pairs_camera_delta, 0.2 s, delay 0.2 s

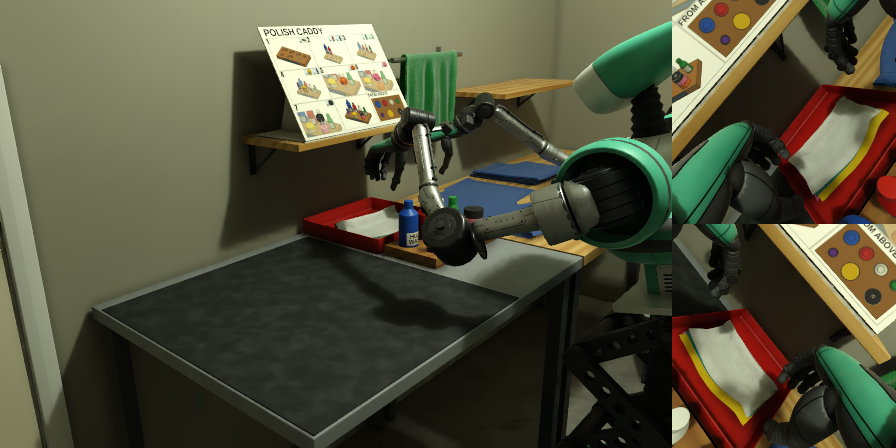R 266 -160 1713, -12 89 43, -91 -27 31, 47, tips 15 16 124, 21 77 126, 4 78 126, -13 78 122, -28 80 109. L 133 -113 1579, -12 89 44, 42 45 -79, 46, tips 15 -16 125, 21 -77 126, 4 -77 126, -13 -78 122, -28 -80 109. Base. Camera 1365, -3 -95 -30

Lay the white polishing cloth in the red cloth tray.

R: position x=+6 y=-7 z=-4 rotation rx=+0.7 ry=-0.1 rz=+0.3 grip=+4 thumb thumb_x=+0 thumb_y=-2 thumb_z=+0 index index_x=+0 index_y=+2 index_z=+0 middle middle_x=+0 middle_y=+2 middle_z=+0 ring ring_x=+0 ring_y=+2 ring_z=+0 little little_x=+0 little_y=+2 little_z=+0 | L: position x=+1 y=-5 z=-7 rotation rx=+0.8 ry=-0.3 rz=+0.1 grip=+4 thumb thumb_x=+0 thumb_y=+2 thumb_z=+0 index index_x=+0 index_y=-2 index_z=+0 middle middle_x=+0 middle_y=-2 middle_z=+0 ring ring_x=+0 ring_y=-2 ring_z=+0 little little_x=+0 little_y=-2 little_z=+0 | base forward=+0 left=+0 turn_left=+0.0
